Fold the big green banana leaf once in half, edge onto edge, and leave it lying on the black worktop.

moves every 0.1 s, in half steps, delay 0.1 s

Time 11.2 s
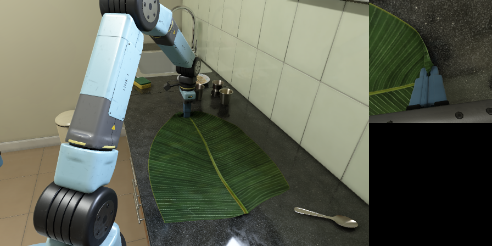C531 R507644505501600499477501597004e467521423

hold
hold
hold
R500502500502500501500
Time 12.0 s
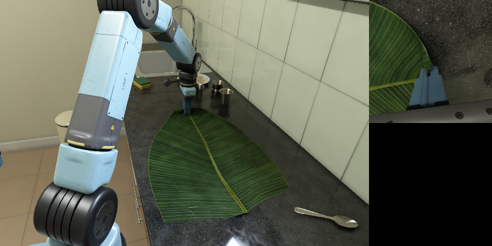C531 R507637504500600502477498597004e467519420

R504390480522500505500
R506388474526500506500
R508390465531500507500
R507392459532500508500
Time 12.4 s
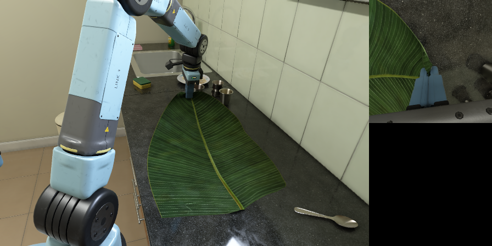C531 R508614500496598518477481596004e466508403

R511398449532500508500
R511404442532500508500
R515412432535500508500
R517424426536500509500
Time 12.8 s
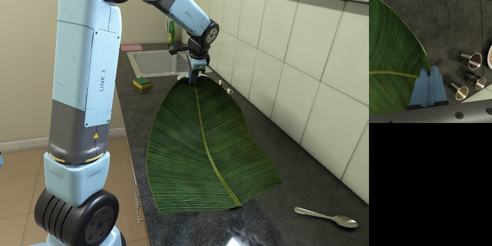C531 R510594488490591541479458588004e462499380

R518440419536500509500
R518454414539500509500
R519464410538500508500
R521472411535498508500
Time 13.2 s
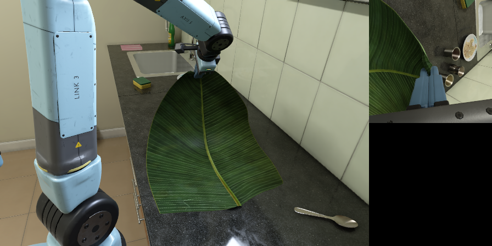C531 R514582471485575565483434573004e454495360

R520478418531498507500
R517484426528500507500
R512488438522500505500
R511492449517500504500
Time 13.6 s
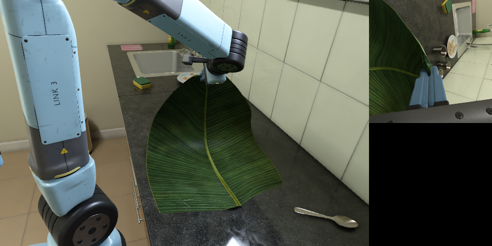C531 R518578454481558579487418556004e448494351

R507494472
R503496490
hold
hold
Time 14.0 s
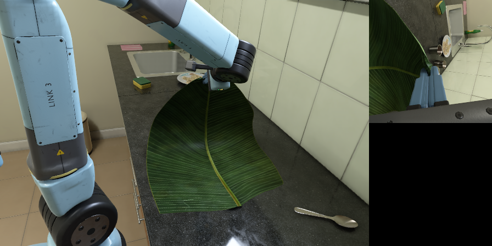C531 R520578449481553583488415552004e447494350

hold
hold
hold
hold
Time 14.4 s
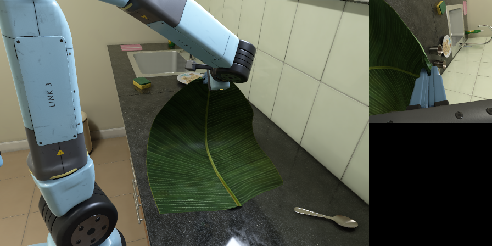C531 R520578449481553582488415552004e447494350

hold
hold
hold
hold
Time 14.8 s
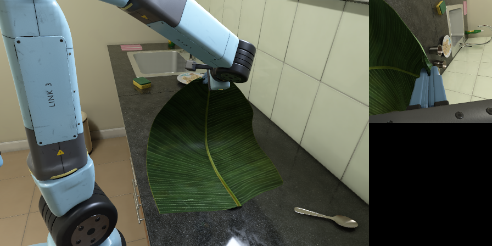C531 R520578449481553582488415552004e447494350

R503500474502500501500
R509502448504500501500
R514506426506500502500
R516514415506500502500
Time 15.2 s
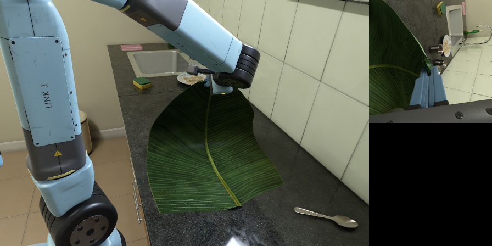C531 R521578442480551584488414550004e446494348

R518520406
R517526403503500500500
R519532402
R517538403
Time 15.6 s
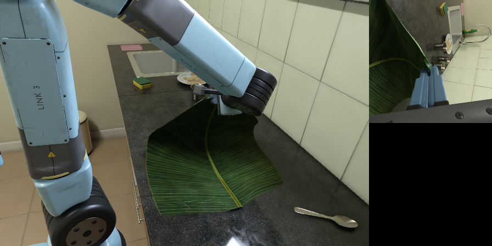C531 R525583422480548585489412547004e446494347

R518544406
R518550409496498499500
R517558413493498499500
R515566419491500498500
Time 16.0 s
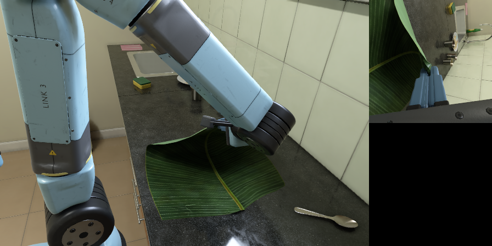C531 R529593402480550585488413548004e453494349

R512574425491500498500
R513580430490500500500e575512528
R513586440488500498500
R508588452487500497500
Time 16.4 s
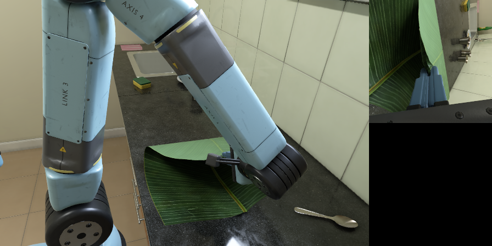C531 R532610386481555582488416553004e467496353

R506586464487500497500
R503580477487500497500
R501570486487500497500
R500560490488500498500
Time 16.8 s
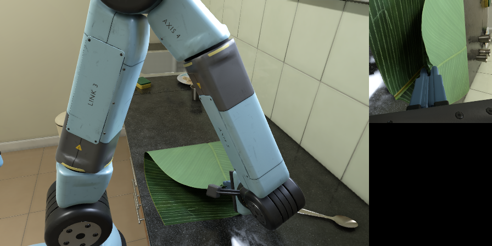C531 R534628380482562577486421560004e482501359

R501550496491500498500
R500538497491500498500
R498520499
hold
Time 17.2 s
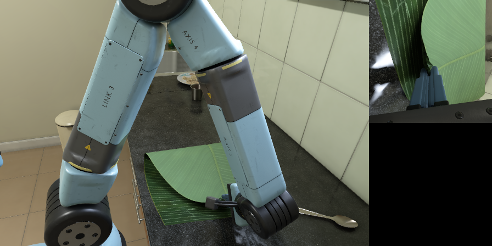C531 R534638379483567572485426565004e491504362

hold
hold
hold
hold
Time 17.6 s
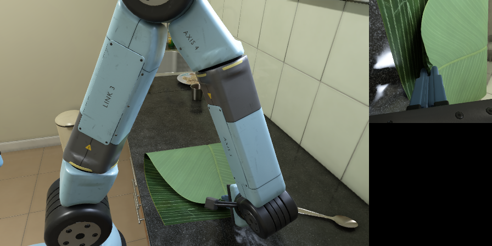C531 R534638379483567572485426565004e491504362

hold
hold
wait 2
R500498500500500500540
R500496497500500500540
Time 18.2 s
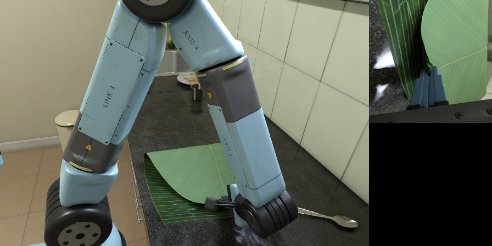C531 R534638379483567572485426565004e491504362

R501494496500500500540
R501488493500500500540
R502480488500500500540
R504456480494500498540
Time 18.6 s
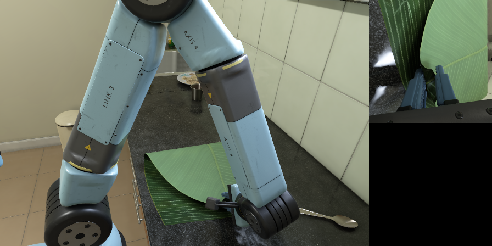C531 R534637378483567572485426565024e491504361

R506432474487502497540
R501422493479512501540
R496430517478522505540
R491446536479530506534
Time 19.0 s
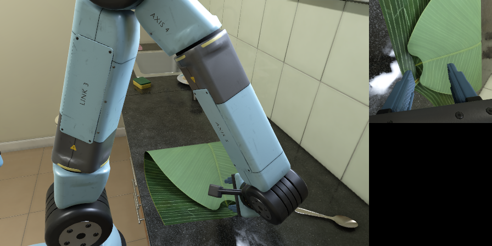C531 R535626374486573566487432572060e474498356

R493460541482534509500
R490468544485536511500
R490474544485536511500
R490480544487536510500
